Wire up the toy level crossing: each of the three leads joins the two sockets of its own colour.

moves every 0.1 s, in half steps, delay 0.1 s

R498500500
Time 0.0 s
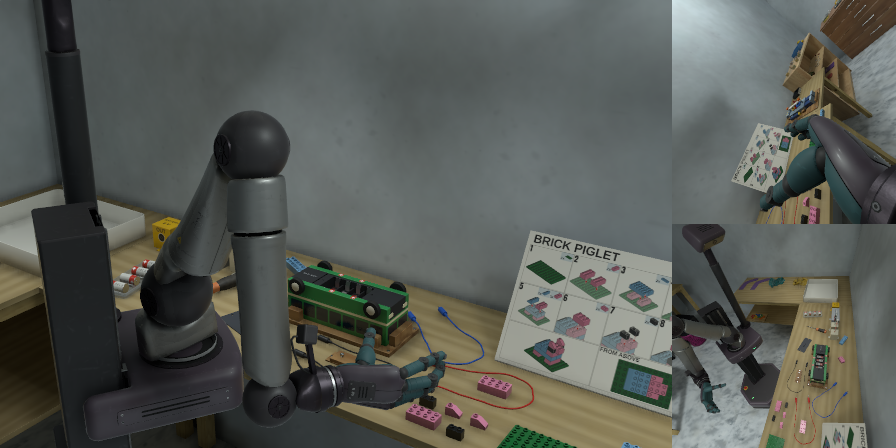C522 R529658516546496589588513455096t515488623i521606624m504606625r487607622l472604602e474575506

Rm500498500
Ri498500500m500481499r500489501l500498501
Ri496500500m500456485r500458494l502476507
Ri495500500m502446462r502437467l506446496
Rm502461457r503451448l507440468
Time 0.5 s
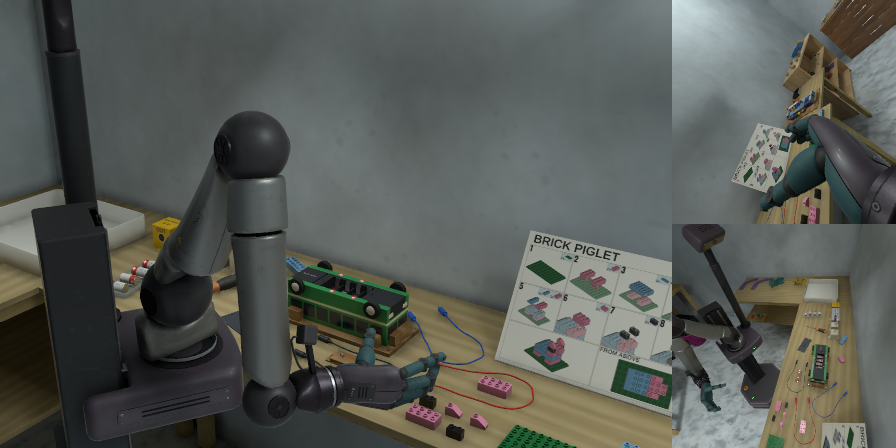C522 R529658516546496589588513455085t515488623i518605624m504570616r487575619l473587608e474575505

Ri498500500m502484471l505464455
Rl501490466
Rm500499494l500501485
R500498502t500501500i500499500m500500495r500501495
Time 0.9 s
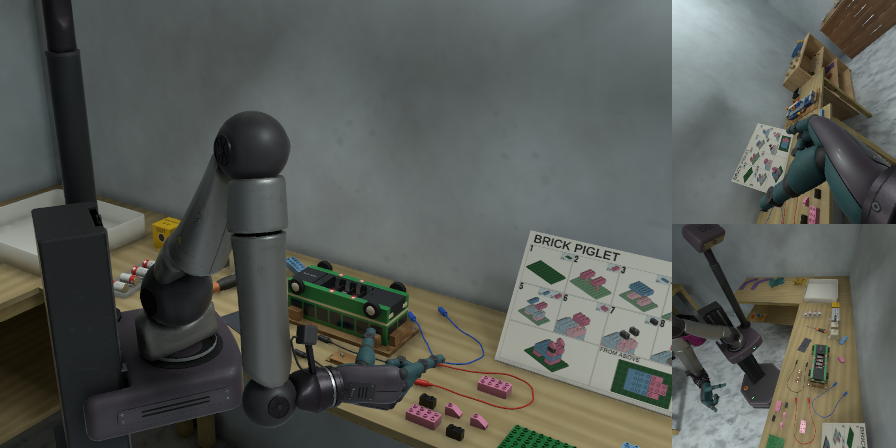C522 R529658516546496589588513455072t515488623i515605624m506544579r490539571l479538564e474575505

R501502508t500512501i500489501l500501497
R504508518t500515501i500487501
R510520541496492502500t500513498i500485494
R520532568490482503500t500511492i500486486
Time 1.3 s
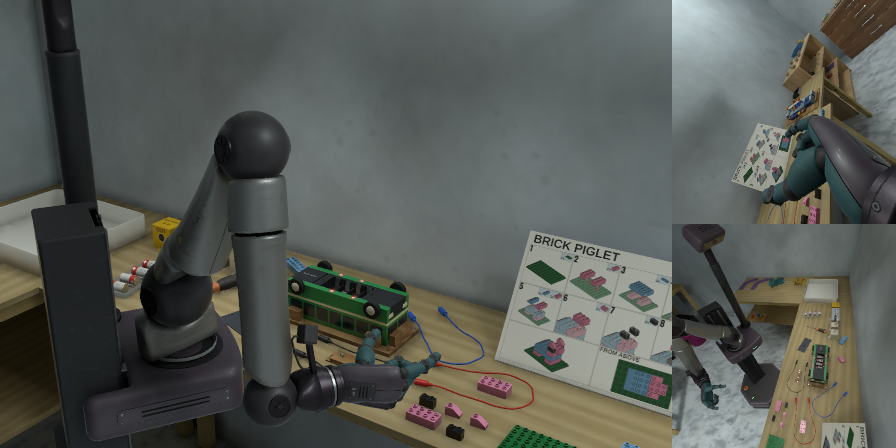C522 R529659518545497589589513455049t515503624i515590624m506544574r490540566l478539560e475576506

R529542593480468504500t501512484i501487484
R538552612471454505500t501510486i501490490
R543556621465444507500t500511490i501490496
R544558627461440504500t501511496i501491499
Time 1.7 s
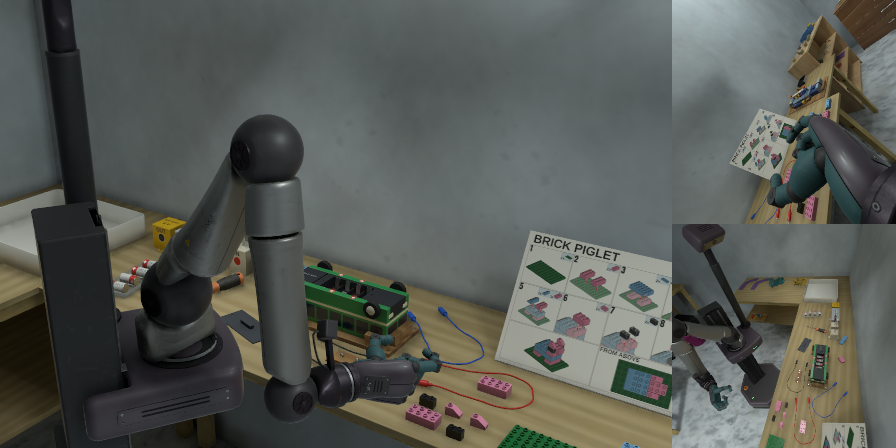C522 R534667534525510596596511474027t516517608i516573608m506544574r490540566l478539559e482578510

R544558627460440502500t501506499
R544558631460440498500t500502500
R544558631458440494500
R542556632461440492500
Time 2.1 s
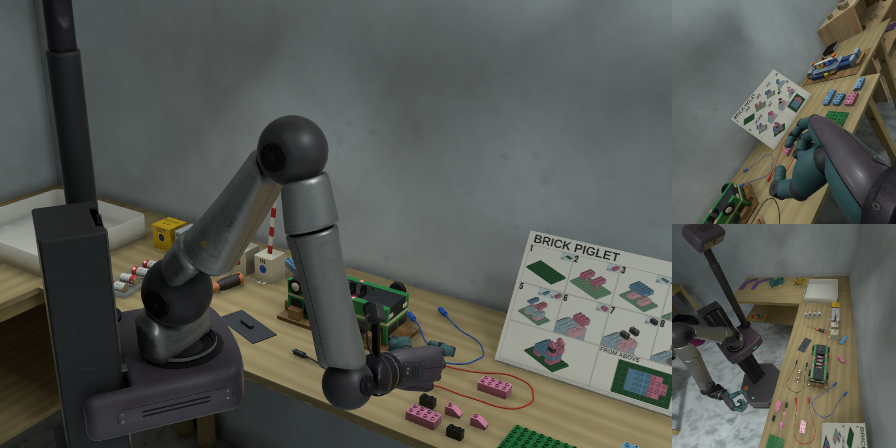C522 R540676552497528596600509501018t517523607i517568608m506544574r490540566l478539559e490580519

R542558632461440488500i500498499
R540556632461440486500t501505498i501494498m500500498r500500498l501500499
R540558632463440483500t500502499i500498499m501500500r500500499l501500500
R540558634464442479500t501506499i501496499m500500498r500500498l500500498
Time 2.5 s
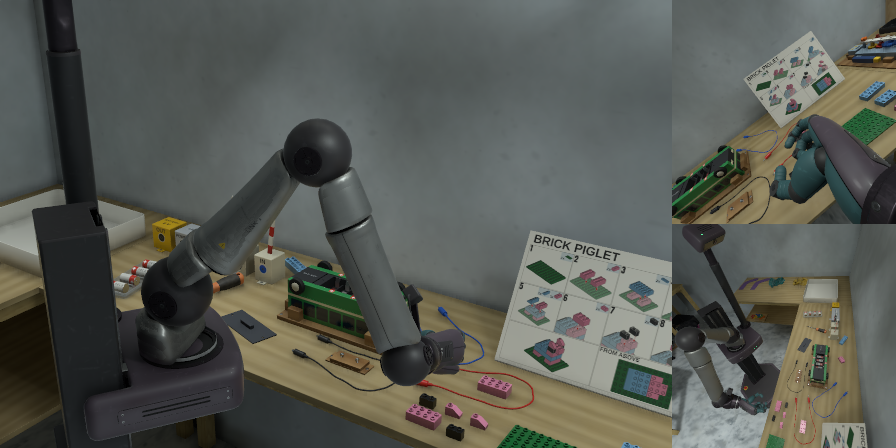C522 R546687574466550580593507535013t517526605i518564606m506543573r490540565l479539559e498585530

R539558636466442477500t500500501i499504501m500500501r500500501l500500501
R537558636468442473500e545550599
R535558636471442471500
R533560636473442469500
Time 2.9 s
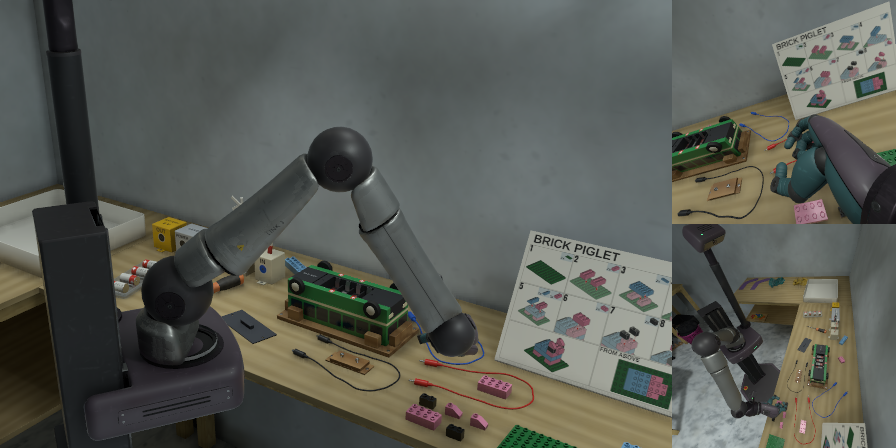C522 R552696592453566559580504559014t517527606i517567607m506543574r490540566l479539560e506592544

R534562634475442468500
R530566631479442466500
R523572623481446466500
R514578610485448466500
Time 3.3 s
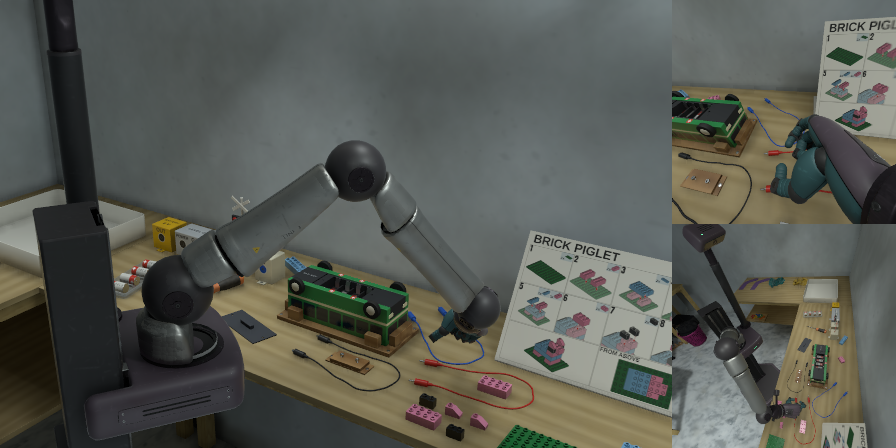C522 R557707612451580533558502582015t517526606i517568607m506543574r490540566l479539560e511604559

R504572583489458471500
R497560554492468477500
R493540528496480484500
hold
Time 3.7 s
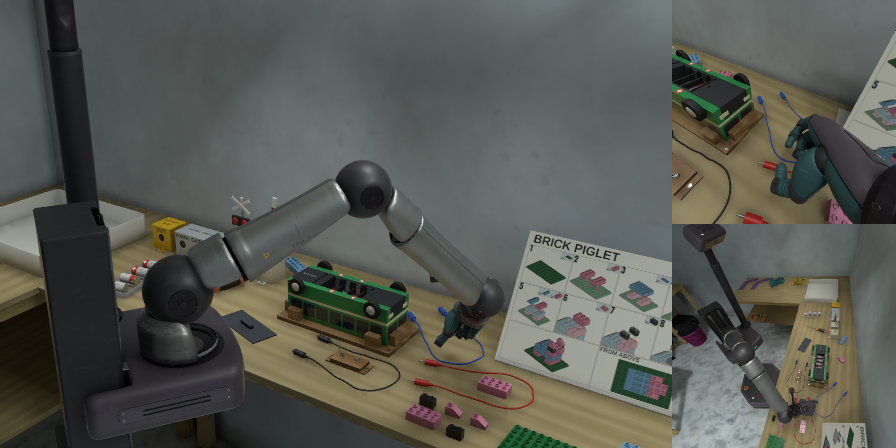C522 R558719625458589516537501593015t517526606i517568607m506543574r490540566l479539560e513613568

R496508502
hold
hold
hold
hold
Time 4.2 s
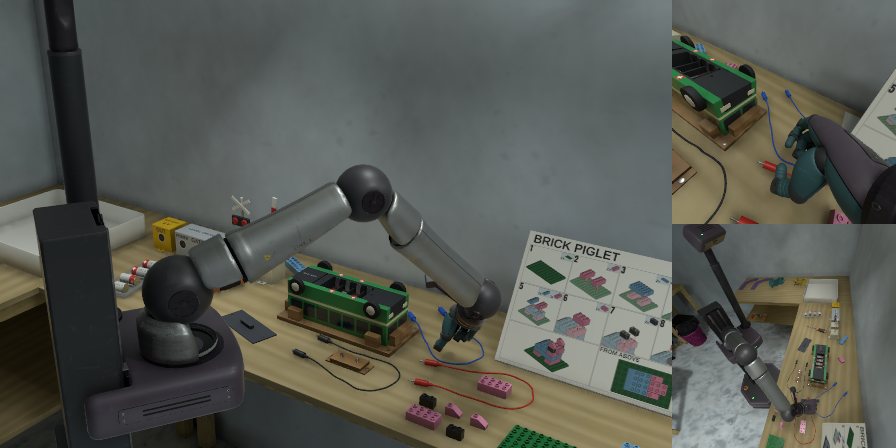C522 R558721626460590515535500594015t517526606i517568607m506543574r490540566l479539560e513614569

hold
R498496496e499502506
Re500502504
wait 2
R498500498t500501500i500499500
R496508498t500502500
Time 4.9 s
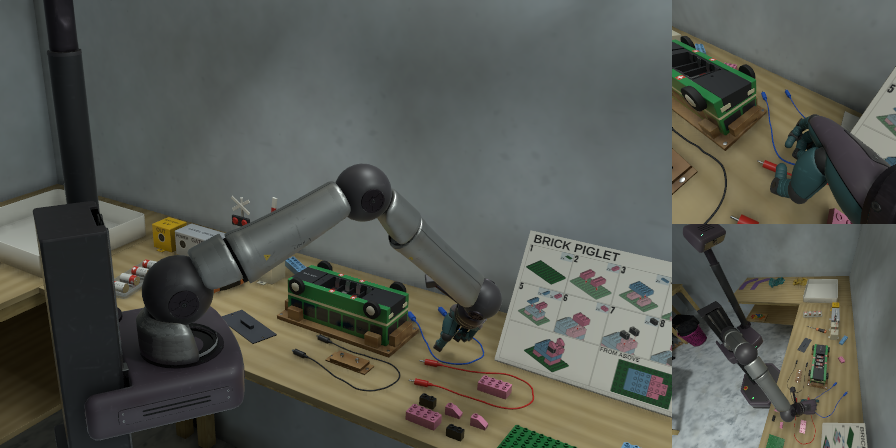C522 R558720625460590515535500594014t517527606i517568607m506543574r490540566l479539560e513614569

R496518500t501506498i501494498m500500498r500500498l500500498
R494538501502500502500t500502499i500498499m499500500r500500499l500500499
R492554501t501506498i501494498m500500498r500501498l500500498
R488560503t500499501i500499501m500500501r500500501l500500501
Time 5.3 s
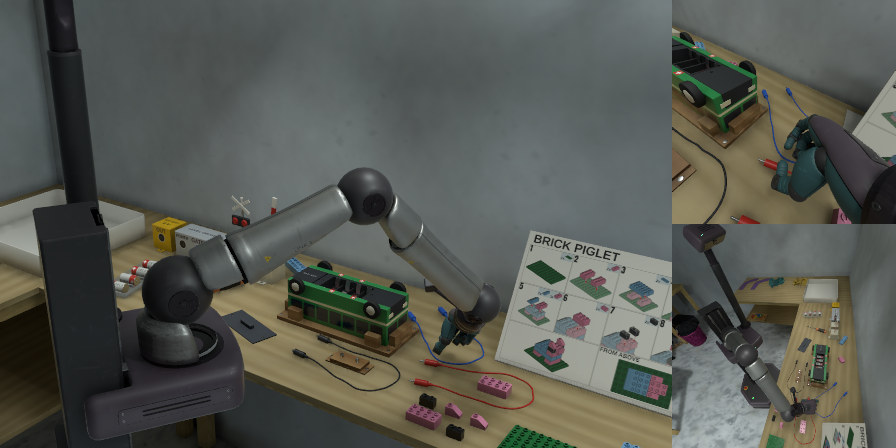C522 R557725626459590515535500594008t517531605i518564606m506543573r490540565l479539558e514617569

R486554503t500497502i500502502
R486542505m500500502
R488528503
R492518501
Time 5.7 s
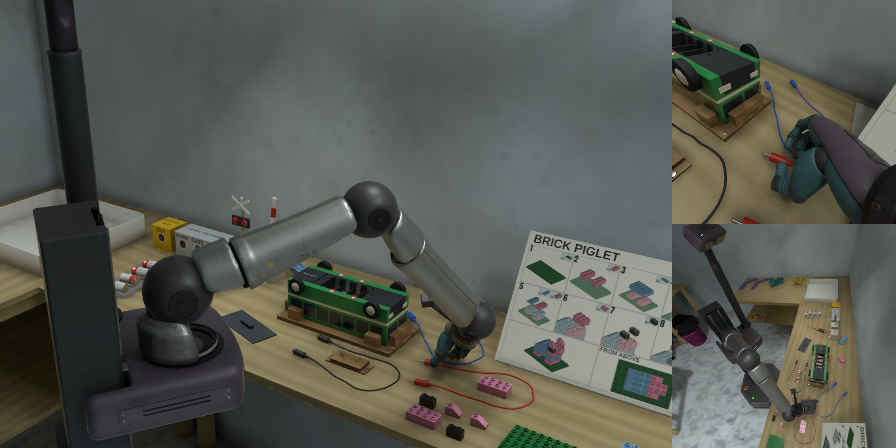C522 R555733627459590515535500594011t517528607i518566608m506543574r490540566l478539559e516622569

Re499508508
hold
hold
hold
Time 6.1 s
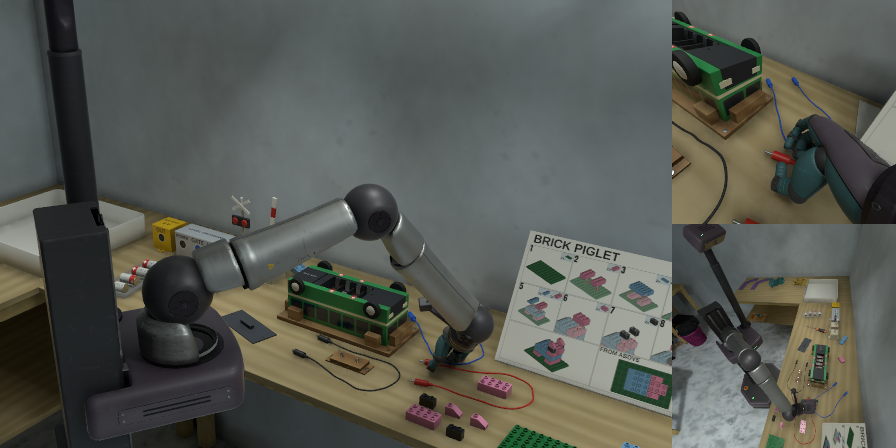C522 R555734627459590515535500594011t517528607i518566608m506543574r490540566l478539559e516623570

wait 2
R498502498
R498504498
R498506498
R498506498
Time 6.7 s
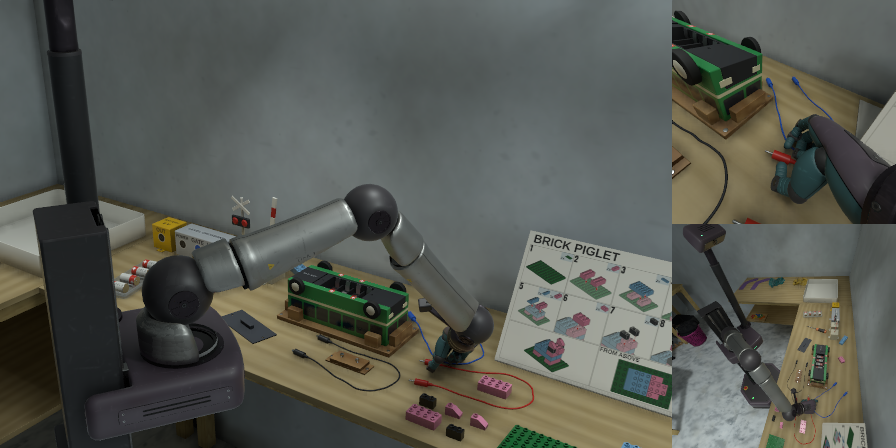C522 R555735627459590515535500594011t517528607i518566608m506543574r490540566l478539559e516623570

R498506498
R498506498
R498506500
R500506500
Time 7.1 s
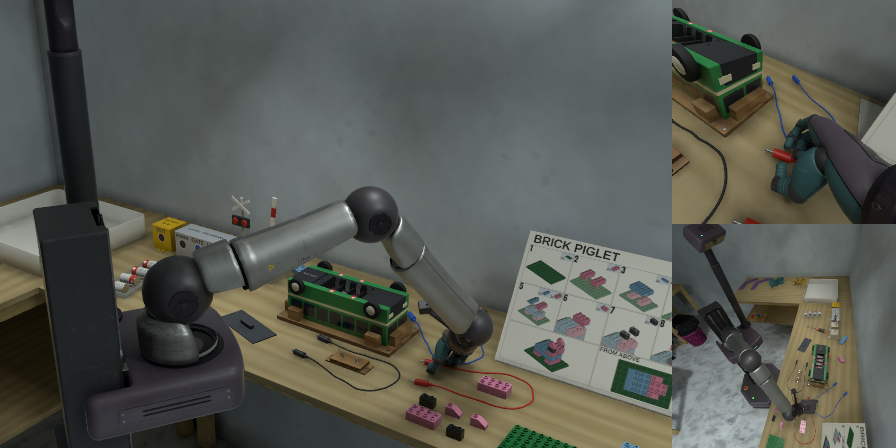C522 R555736627459590515535500594011t517528607i518566608m506543574r490540566l478539559e516624570

R500506500
R498498498
R498498498t499500500i499500500
hold
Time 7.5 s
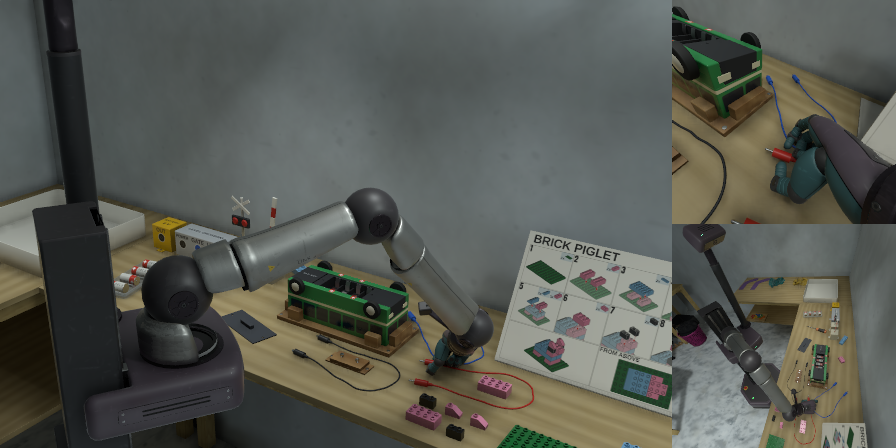C522 R555736627459590515535500594011t518528607i518565608m506543574r490540566l478539559e516625570

hold
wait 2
Rt500502500i500499500
R498500500t500505500i500495500
R496500500
